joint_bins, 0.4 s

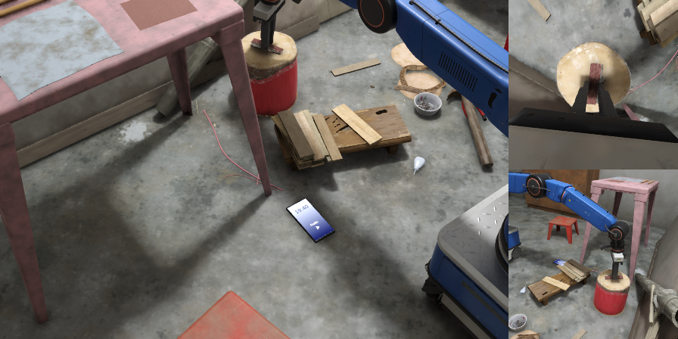R joints 90 81 32 2 64 -28, 271 -1126 222, 3 -5 -100, 89 46 0, 21. Camera 1266 248 1556, -37 -54 -75, -82 58 -1

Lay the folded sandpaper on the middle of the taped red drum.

128 128 128 128 128 128 75
